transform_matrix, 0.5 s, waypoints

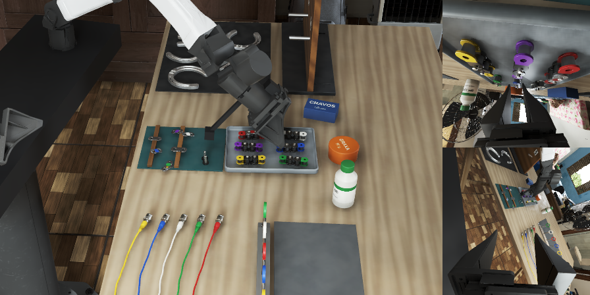R 218 -191 195, 67 53 -52, 73 -32 61, 75. L 651 91 31, 75 9 -66, -28 94 -18, 24. Camera 835 -1192 1004, -19 77 -61, 97 24 0
right matrix: -0.150 0.725 0.672 0.218 0.786 -0.325 0.526 -0.191 0.599 0.607 -0.521 0.195; gripper: 0.075
left matrix: -0.601 -0.277 0.749 0.651 -0.320 0.943 0.092 0.091 -0.732 -0.184 -0.656 0.031; gripper: 0.024

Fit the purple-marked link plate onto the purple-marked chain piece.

left matrix: -0.600 -0.277 0.751 0.651 -0.321 0.943 0.092 0.091 -0.733 -0.186 -0.654 0.027
